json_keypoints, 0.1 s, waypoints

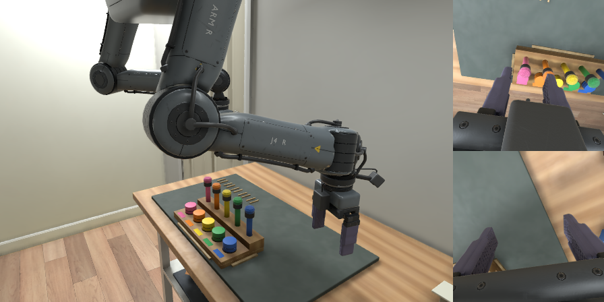R 246 -294 126, 2 0 -100, -26 -97 0, 94. L 195 117 230, 0 0 -100, 0 -100 0, 46. Base. Camera -260 -663 527, 50 80 -32, 85 -53 -1
{"right": {"points": [243.5, -293.4, 245.5, 260.5, -238.9, 125.6, 231.1, -348.8, 125.5]}, "left": {"points": [195.4, 117.6, 350.2, 194.9, 84.0, 230.4, 195.1, 150.4, 230.1]}, "base": [0.0, 0.0, 0.000]}

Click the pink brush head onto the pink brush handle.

{"right": {"points": [244.2, -292.3, 244.7, 260.7, -238.2, 124.6, 231.2, -348.1, 124.9]}, "left": {"points": [195.1, 117.4, 349.4, 195.4, 60.4, 229.5, 195.6, 174.2, 229.3]}, "base": [0.0, 0.1, 0.000]}
